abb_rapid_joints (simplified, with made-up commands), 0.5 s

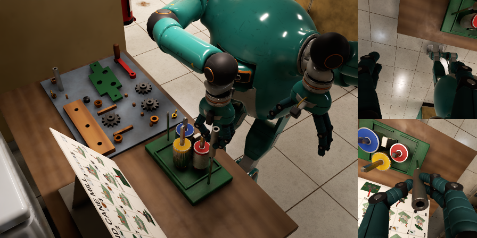R joints 127 10 -66 59 99 -100 -28, 444 175 235, -1 2 -100, -28 96 2, 8, tips 0 -14 145, 12 11 147, -12 11 146. L joints -2 114 55 118 -55 104 -42, 323 332 306, 0 0 -100, 0 -100 0, 126, tips 0 75 145, 12 -74 147, -12 -74 147. Torso joints 426. Base. Camera 926 521 928, -49 -48 -73, -72 70 2
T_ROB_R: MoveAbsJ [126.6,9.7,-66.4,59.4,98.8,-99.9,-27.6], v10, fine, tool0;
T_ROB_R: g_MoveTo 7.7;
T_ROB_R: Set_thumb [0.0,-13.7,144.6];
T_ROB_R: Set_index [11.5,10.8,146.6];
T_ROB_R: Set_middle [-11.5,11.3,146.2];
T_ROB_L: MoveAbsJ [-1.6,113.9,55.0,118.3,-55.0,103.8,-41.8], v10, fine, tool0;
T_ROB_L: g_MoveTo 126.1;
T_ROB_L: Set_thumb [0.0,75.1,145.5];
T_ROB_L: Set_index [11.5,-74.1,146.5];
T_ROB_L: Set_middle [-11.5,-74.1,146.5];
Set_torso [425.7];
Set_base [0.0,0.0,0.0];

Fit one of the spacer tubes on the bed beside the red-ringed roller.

T_ROB_R: MoveAbsJ [125.3,9.6,-66.5,60.0,98.3,-98.9,-27.4], v30, fine, tool0;
T_ROB_R: g_MoveTo 0.0;
T_ROB_R: Set_thumb [0.0,2.1,137.5];
T_ROB_R: Set_index [11.5,-1.8,141.4];
T_ROB_R: Set_middle [-11.5,0.1,141.4];
